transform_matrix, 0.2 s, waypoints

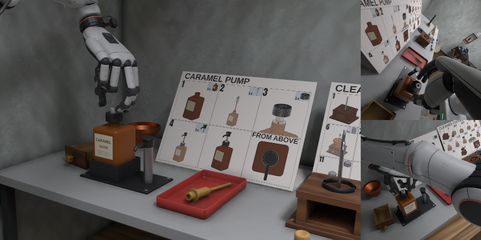R 601 26 204, -4 11 -99, -24 -97 -10, 51, tips 21 30 177, 34 102 178, 9 103 178, -14 57 93, -30 55 84. Camera -331 -547 400, 90 37 -22, 38 -92 2
matrix: 0.969 -0.242 -0.044 0.601 -0.236 -0.965 0.112 0.026 -0.069 -0.098 -0.993 0.204; gripper: 0.051; thumb: 0.021 0.030 0.177; index: 0.034 0.102 0.178; middle: 0.009 0.103 0.178; ring: -0.014 0.057 0.093; little: -0.030 0.055 0.084

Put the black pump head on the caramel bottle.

matrix: 0.987 -0.051 -0.153 0.601 -0.011 -0.968 0.249 0.017 -0.161 -0.244 -0.956 0.224; gripper: 0.046; thumb: 0.021 0.035 0.176; index: 0.034 0.100 0.177; middle: 0.009 0.100 0.177; ring: -0.014 0.056 0.093; little: -0.030 0.056 0.083
